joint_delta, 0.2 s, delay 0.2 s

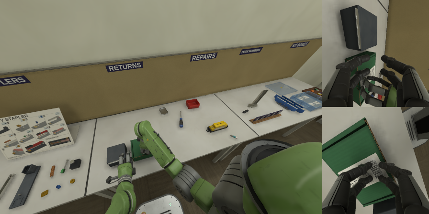R joints -26 -13 51 69 129 135 1, 443 -22 78, 2 0 -100, -90 44 -2, 14, tips 19 -14 147, 18 15 147, -18 15 147, -18 -14 146. L joints -44 -47 18 124 114 63 42, 398 106 139, 88 0 -47, 47 0 88, 25, tips 18 21 147, 18 -21 147, -18 -20 146, -18 21 147. Torso joints 757. Base. Camera 108 -22 807, 68 -20 -71, -28 -96 0

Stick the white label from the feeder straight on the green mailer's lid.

R519471557499460555441508t499494500i500505500m500505500r500493501 L499500500500499501500499t500500500i500500500m500500500r500500500 B500500500
